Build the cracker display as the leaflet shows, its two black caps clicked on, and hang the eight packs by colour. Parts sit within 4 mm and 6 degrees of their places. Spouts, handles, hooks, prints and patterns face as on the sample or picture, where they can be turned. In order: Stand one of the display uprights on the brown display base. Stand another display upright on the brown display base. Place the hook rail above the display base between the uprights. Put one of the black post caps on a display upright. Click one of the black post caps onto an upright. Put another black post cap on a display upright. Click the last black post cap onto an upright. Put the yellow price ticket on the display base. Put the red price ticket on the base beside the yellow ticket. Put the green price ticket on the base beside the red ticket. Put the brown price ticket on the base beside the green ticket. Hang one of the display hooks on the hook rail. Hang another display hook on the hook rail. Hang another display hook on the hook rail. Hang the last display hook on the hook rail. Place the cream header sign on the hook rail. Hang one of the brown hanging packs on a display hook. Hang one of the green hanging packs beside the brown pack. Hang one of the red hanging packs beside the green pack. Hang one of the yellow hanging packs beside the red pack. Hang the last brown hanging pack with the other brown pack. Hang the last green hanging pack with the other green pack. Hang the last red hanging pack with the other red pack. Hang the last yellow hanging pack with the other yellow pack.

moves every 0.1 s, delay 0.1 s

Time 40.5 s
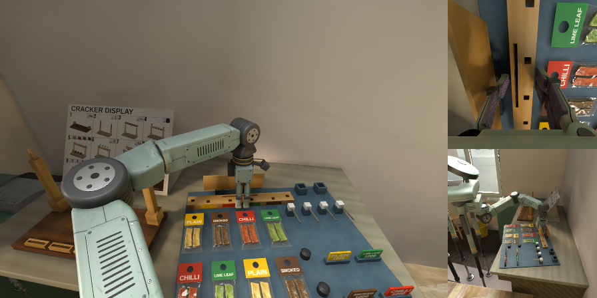C529 R515618376501600500507500400051e446558317 E489529

R500502500
R500500500500500500478
hold
R500500500
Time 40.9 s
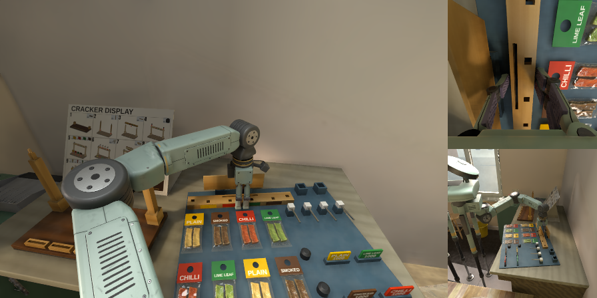C529 R515618376501600500507500400047e446559317 E489529

hold
hold
hold
hold
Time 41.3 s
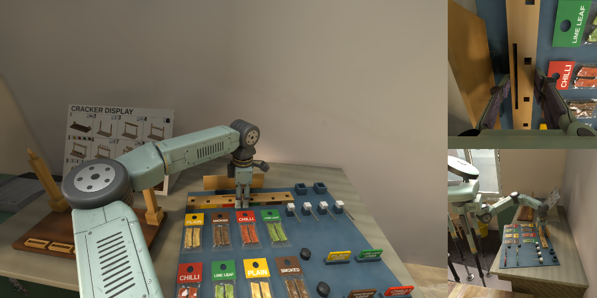C529 R515618376501600500507500400041e446559317 E489529

hold
R500494500
R500487500
R500477499
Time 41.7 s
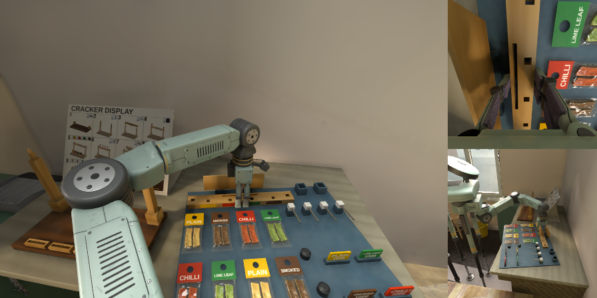C529 R515618376501600500507500400041e446558317 E489529

R500469498500501500500
R499462495500502500500
R498458490500503500500
R498455486500505500500
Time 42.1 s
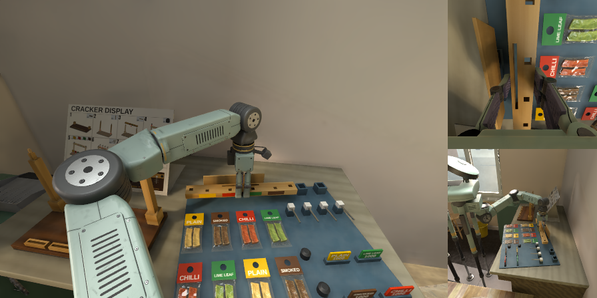C529 R514603375501600500505500400041e447553316 E489529

R498458484500505500500
R498465485500504501500
R498472487500503501500
R499480491499502500500
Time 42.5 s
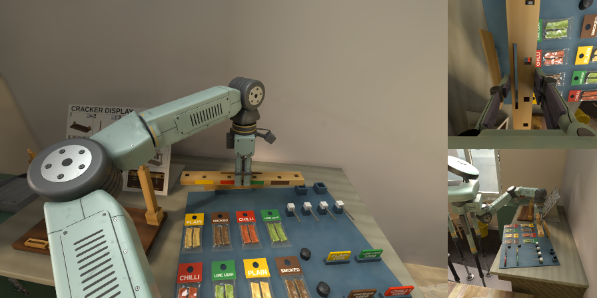C529 R514587368500600500498500400041e446545311 E489529

R499488494
R499494498
hold
hold
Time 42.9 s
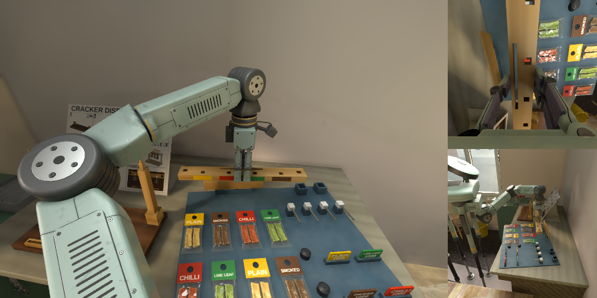C529 R513582366501600499497499400041e446543309 E489529

hold
R500500500
B501502500
B503506500
B505511500
B506515500
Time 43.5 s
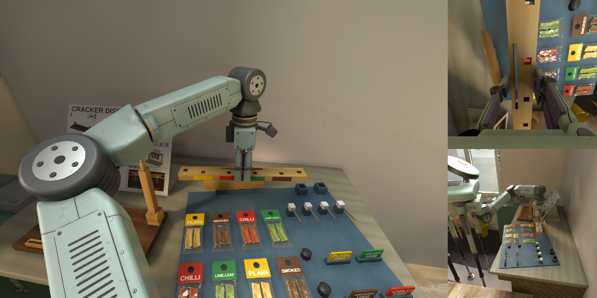C529 R513582366500600499497499400041e446543310 E489529

B508519500
B510523500
B512527500
R499500500500501500500 B513530500
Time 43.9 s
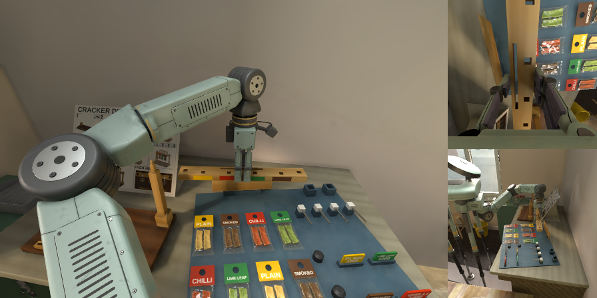C529 R513582366500600499497499400041e446543310 E489529

B514533500
B516536500
B517539500
B518541500
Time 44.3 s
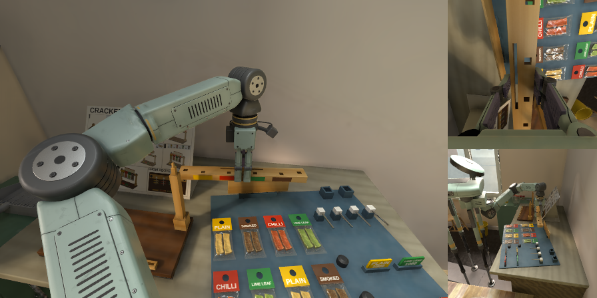C529 R513582366500600499496500400041e444543310 E489529

B518542500
B519543500
B519545500
B519545500
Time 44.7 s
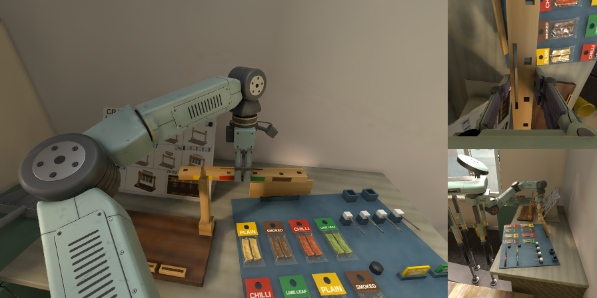C529 R513582366500600500496500400041e446543310 E489529

B519545500
B519544500
B519543500
B519543500
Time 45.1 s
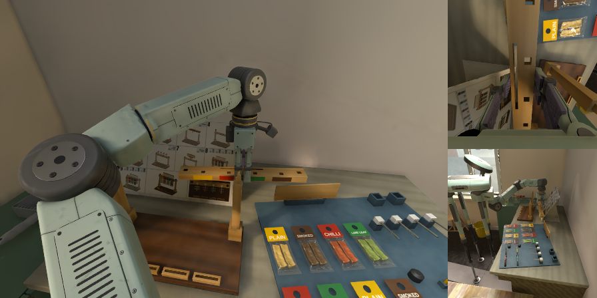C529 R513582366501600499496499400041e446543310 E489529

B517540500
B517538500
B516536500
B514533500
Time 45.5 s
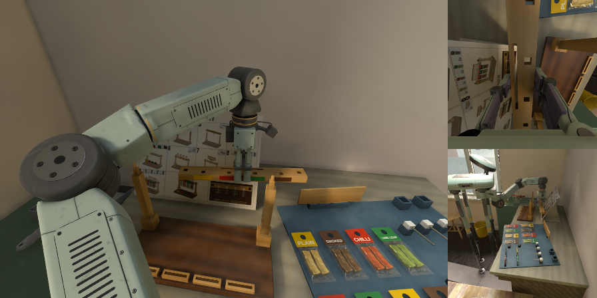C529 R513582366500600499496499400041e446543310 E489529

B512530500
B511527500
B510523500
B509519500
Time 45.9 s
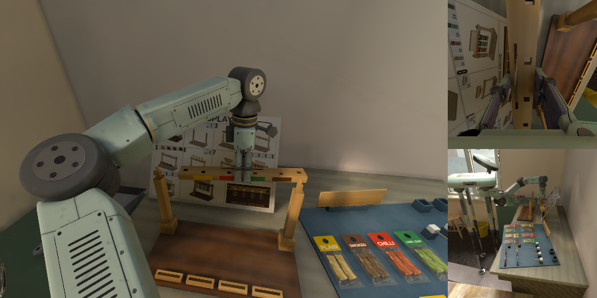C529 R513582366501600499496499400041e446543310 E489529

B507514500
B504510500
B502506500
hold
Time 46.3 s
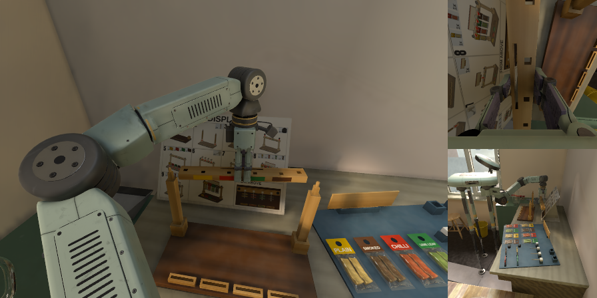C529 R513582366501600499496499400041e446543309 E489529

hold
hold
hold
hold
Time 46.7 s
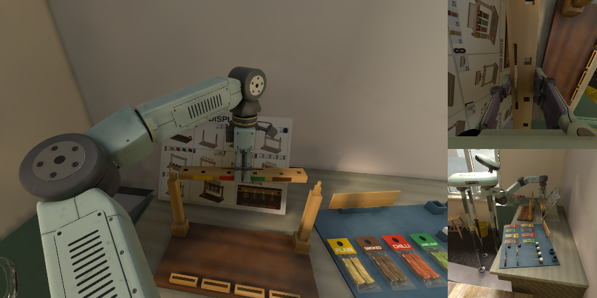C529 R513582366500600499496499400041e446543310 E489529

E499500
E486503
E458509
E426517
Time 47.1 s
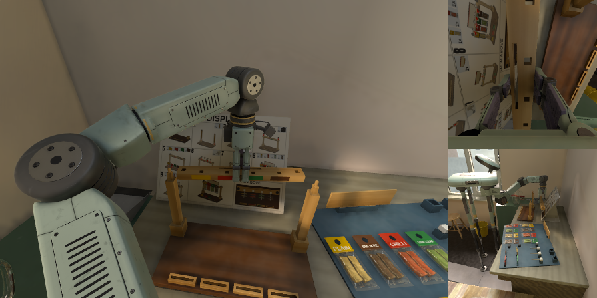C529 R510582366500600499499499400041e444543308 E487530

E405522
E403522
E424517
hold
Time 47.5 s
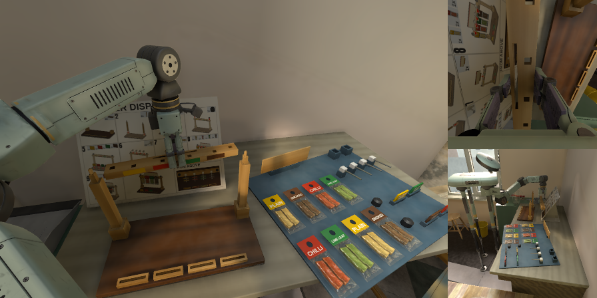C534 R460581361501600500535499406041e420541283 E466535

hold
hold
hold
hold
